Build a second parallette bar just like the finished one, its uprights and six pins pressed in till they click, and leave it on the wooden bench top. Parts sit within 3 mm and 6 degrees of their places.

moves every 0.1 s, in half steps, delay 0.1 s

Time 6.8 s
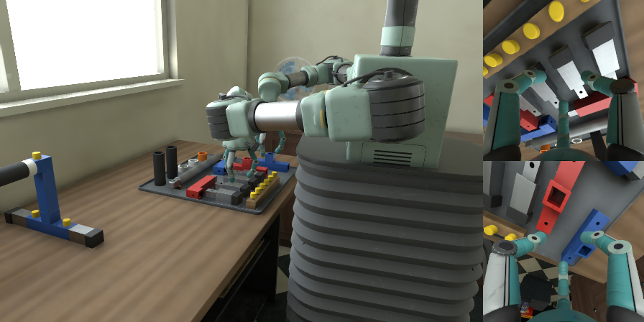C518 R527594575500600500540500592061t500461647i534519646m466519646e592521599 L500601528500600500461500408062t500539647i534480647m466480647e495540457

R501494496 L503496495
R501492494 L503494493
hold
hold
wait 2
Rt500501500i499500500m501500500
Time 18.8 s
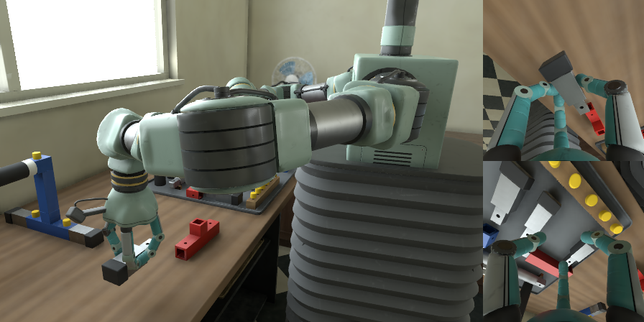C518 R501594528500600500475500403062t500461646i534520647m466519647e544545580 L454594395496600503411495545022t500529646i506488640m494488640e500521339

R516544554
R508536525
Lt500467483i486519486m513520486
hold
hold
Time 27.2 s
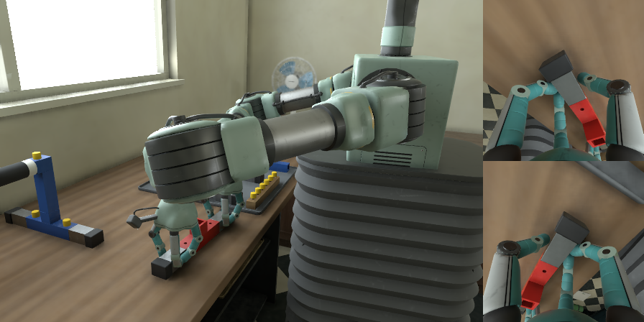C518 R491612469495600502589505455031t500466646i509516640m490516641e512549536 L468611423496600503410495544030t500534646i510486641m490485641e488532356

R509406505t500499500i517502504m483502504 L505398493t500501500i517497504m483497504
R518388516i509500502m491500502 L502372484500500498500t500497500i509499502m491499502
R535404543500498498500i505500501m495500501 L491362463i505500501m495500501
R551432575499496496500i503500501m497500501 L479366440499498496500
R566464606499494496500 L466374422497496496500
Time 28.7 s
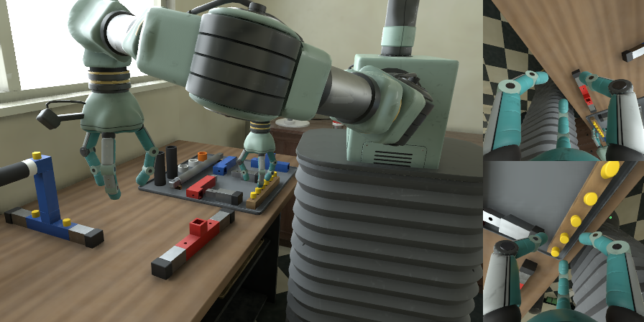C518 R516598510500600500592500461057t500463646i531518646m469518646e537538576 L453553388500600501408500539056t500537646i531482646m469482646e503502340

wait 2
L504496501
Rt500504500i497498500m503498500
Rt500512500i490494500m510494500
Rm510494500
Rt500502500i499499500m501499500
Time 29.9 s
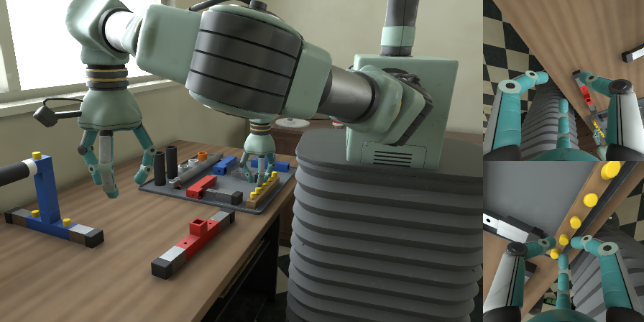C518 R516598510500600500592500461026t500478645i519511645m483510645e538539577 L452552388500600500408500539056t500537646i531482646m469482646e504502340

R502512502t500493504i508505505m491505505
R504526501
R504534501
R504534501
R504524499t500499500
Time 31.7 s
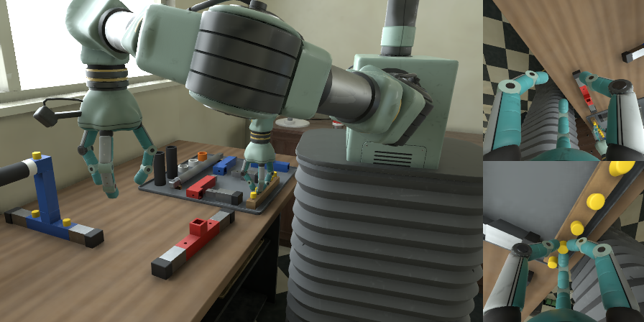C518 R517605510500600500592500461013t500485645i513507645m488507645e539543576 L452552388500600500408500539056t500537646i531482646m469482646e504502340

Rt500523484i471483475m529483475
Rt500527481i467481469m533481469
R502484500t500526482i468481471m532482471
R502456500t500526483m532483472
R497428494500498500500
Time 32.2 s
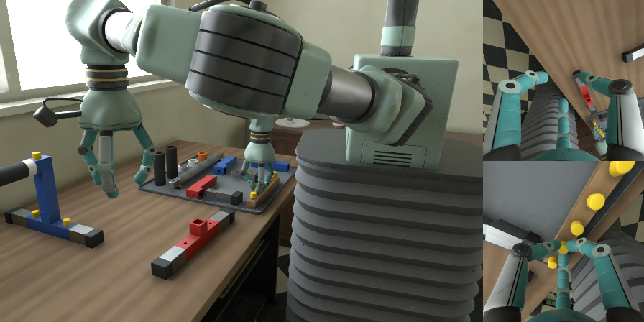C518 R517605510500600500592500461010t500486644i511507644m489506644e539543576 L452552388500600500408500539056t500537646i531482646m469482646e504502340

R488410486500496500500t500525484
R467416466500490500500
R443438442500482500500
R422462418500476498500
R407478400500472498500
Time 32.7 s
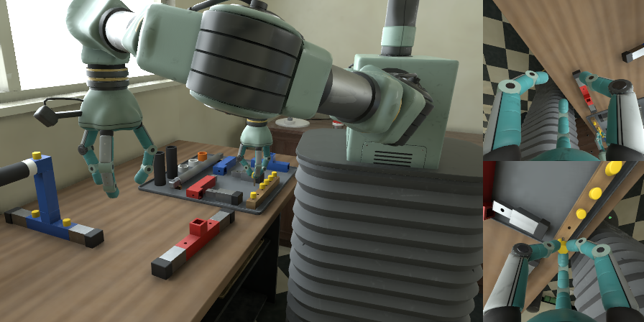C518 R512590506499600500594501465010t500486644i511507644m489506644e532534573 L453552388500600500408500539056t500537646i531482646m469482646e504502340

R405484388500470500500
R410488380500468500500
R421488372498466502500
R434492366498466502500
R444498367498468502500
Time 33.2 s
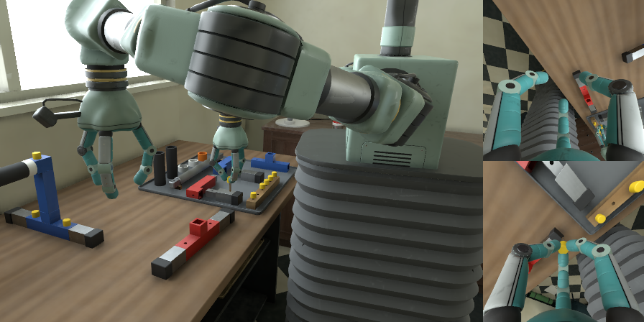C518 R494587484501600500599499484010t500486644i511507644m489506644e515529551 L452552388500600500408500539056t500537646i531482646m469482646e504502340

R453512371500470500500
R465526396500476500500
R478540432498484502500
R491540467498492502500
R498528488498496502500
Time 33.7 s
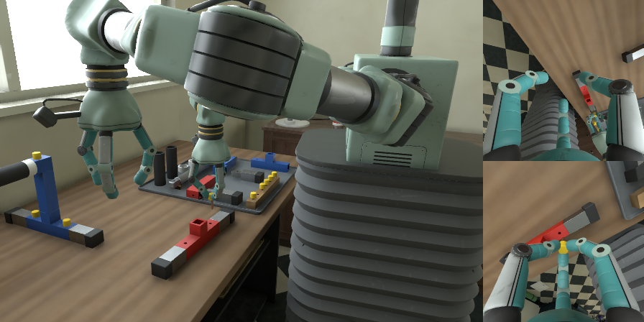C518 R484591461501600501600499503010t500486644i511507644m489506644e506529528 L452552387500600501408500539056t500537646i531482646m469482646e504502340

hold
hold
hold
hold
hold
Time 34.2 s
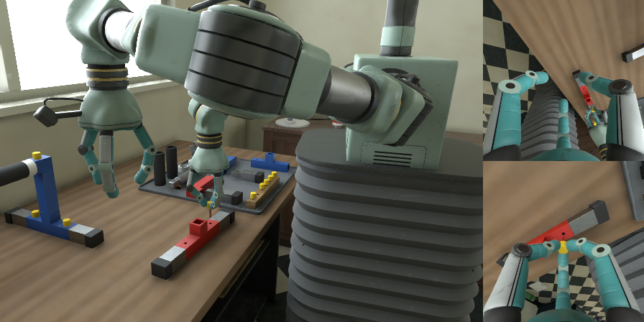C518 R484594459500600500600500505010t500486644i511507644m489506644e506532526 L452552388500600500408500539056t500537646i531482646m469482646e504502340

R504502501498500500500 Lt500495500i496502500m504502500
R504508501
R502514502496500501500 Lt500495500i496502500m504502500
R502518502 L502496502t500495500i496502500m504502500
R503518504 Lt500495500i496502500m503502500
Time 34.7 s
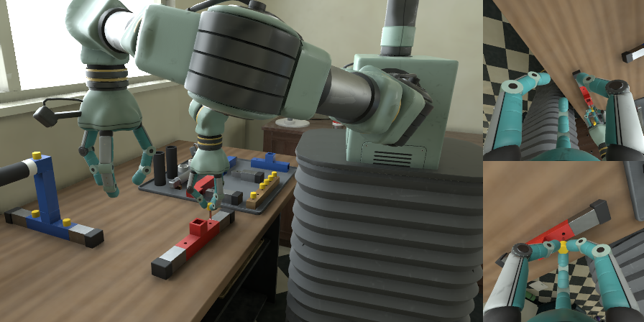C518 R484596459500600499600500505010t500486644i511507644m489506644e506533527 L452552388500600501408500539048t500532646i527484646m473484646e504502340

R503516504 Lt500495500i496502500m503503500
R502516502 Lt500495500i496502500m503503500
R502516502 Lt500495500i497503500m504502500
R502518502 Lt500495500i497503500m504502500
R502520502 Lt500495500i496502500m504502500
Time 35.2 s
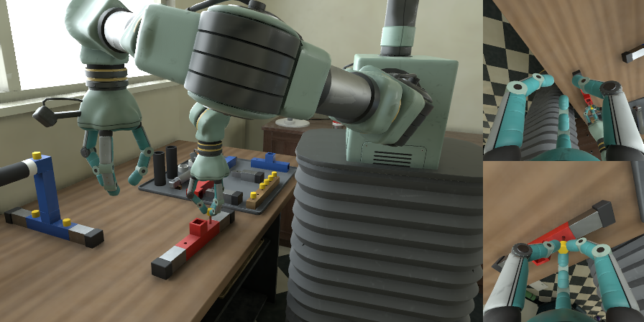C518 R484600459500600498600500505010t500486644i511507644m489506644e506536527 L452552388500600501408500539034t500523646i522487646m477487646e504502340

R502522502 Lt500495500i496502500m504502500
R504526499 Lt500495500i496502500m504502500
R504530499i469480471m533484472 Lt500495500i496502500m504502500
R502530500 Lt500495500i496502500m504502500
R502530502 Lt500495500i496502500m504502500
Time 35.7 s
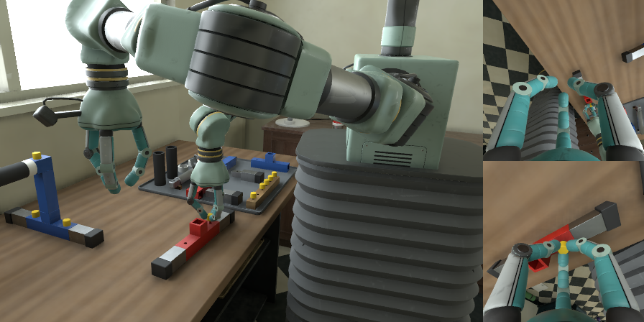C518 R484603459500600498600500505010t500486644i511507644m489506644e507538527 L452552388500600501408500539020t500515646i517490646m483490646e504502340

R502528502 Lt500495500i496502500m504502500
R502518502 Lt500495500i496503500m504502500
Lt500495500i496503500m504503500
Lt500495500i496503500m504503500
Li496502500m504503500
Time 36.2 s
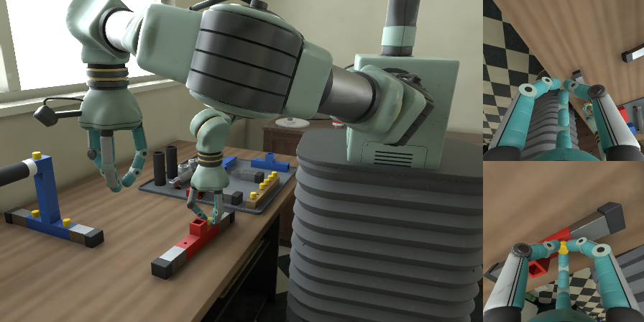C518 R484606459500600498600500505010t500486643i511507643m489506643e507540527 L453552388500600500408500539006t500508647i511494647m489493647e504502340

Rt500525483i468482472m531482472 Li495502500m504503500
Li495503500m505503500
Lt500498499i498502499m502501499
Lt500494497i494504496m506503496
R502510502t500513493i482489488m518490488 Lt500494497
R502500502t500500501i499500500m501500500
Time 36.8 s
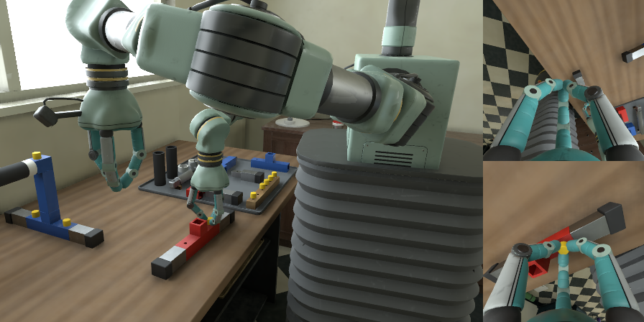C518 R484606459500600498600500505010t500487643i511507644m489507644e507540526 L453552388500600500408500539000t500505647i507495647m493495647e503502340

R502496502t500498500i501500500m499500500
Rt500497500i502501500m498501500
hold
Lt500496498i495503497
R505484503t500501500 L504496501500500500500
R507460509500498500500 L504496501
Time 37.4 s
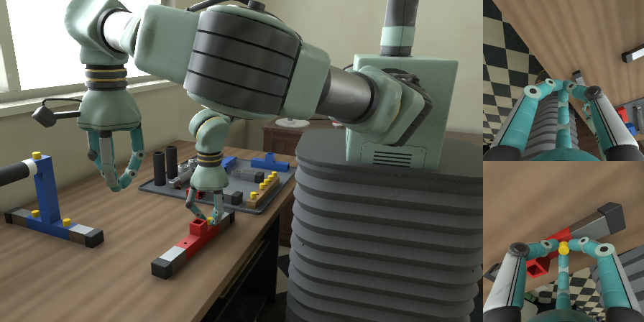C518 R484606459500600498600500505017t500483644i514509644m486508644e507540527 L452552388500600500408500539000t500505647i507495647m493495647e504502340

R518442528500492500500e502470530
R535438558500484500500
R555448587500476500500t500497501i503501501m497502501
R568458609500470500500t500495502i504502502m496502502
R576470622502466500500t500494502i505502502m495503502 Li496503497
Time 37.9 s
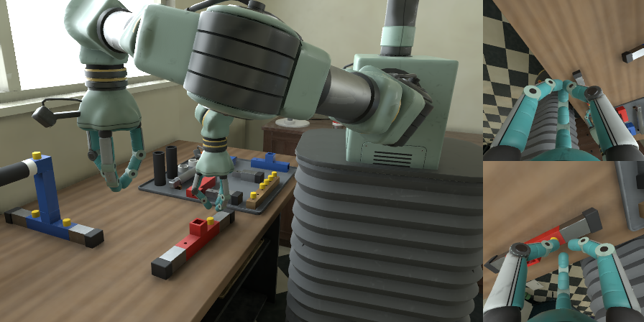C518 R488597466500600498599500512017t500484644i514509644m486508644e508535535 L452552388500600501408500539000t500505647i507495647m493495647e504502340

R581478628502464500500t500496502 Li496502497
R581482630502462500500i502501501
R583488629502462500500t500499501 Lt500497498m504502498
R581492630502462500500
R584496631502464500500m499500501 Lt500497498
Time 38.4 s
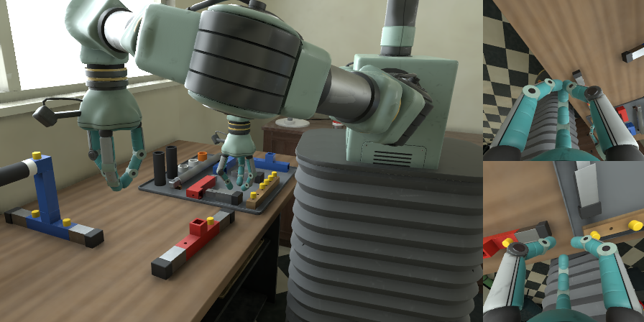C518 R502593491500600499593501535028t500478647i519511646m481511646e520529559 L452552388500600501408500539000t500505647i507495647m493495647e504502340

R579500626502464500500
R576506618502466498500
R562516596502472498500
R544530564
R526532537500490500500
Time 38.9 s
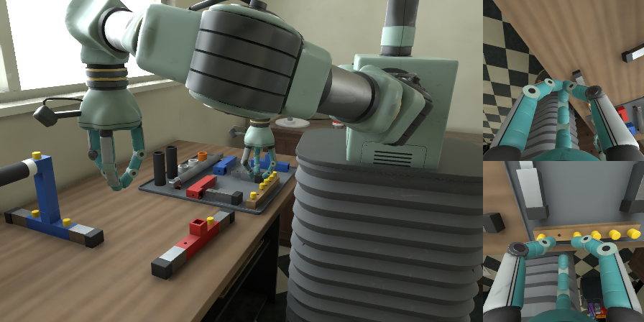C518 R517594515500600500583500556029t500477647i519511646m480511647e540525580 L452552388500600501408500539000t500505647i507495646m493495647e504502340

R512524516 Lt500497498
hold
hold
hold
R502498500
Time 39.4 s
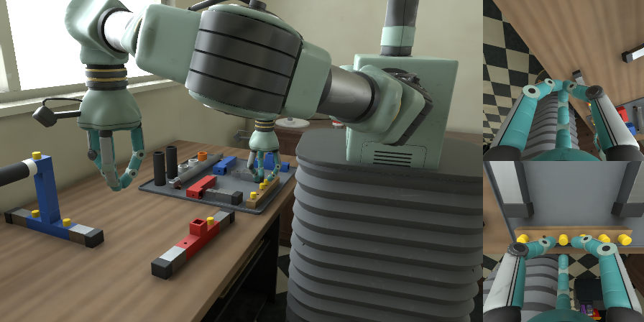C518 R520598519500600500580500560029t500477647i519511646m480511647e545527584 L452552388500600501408500539000t500506646i507495646m493495647e504502340

hold
R502506500
R504520499
R504530499
R504536499
R504530499
hold
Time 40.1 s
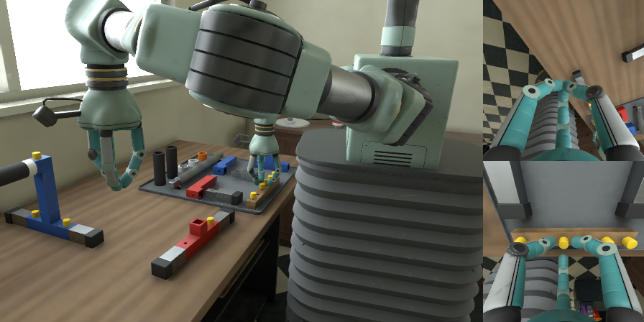C518 R520602519500600500580500560029t500477647i519511646m480511647e545530583 L452552388500600501408500539000t500506646i507495646m493495647e504502340

Lt500497498
hold
hold
Rt500505500i497498500m504498500 Li496502498
Rt500511500i491494500m510494500
R502498502t500509497i490494496m511494495
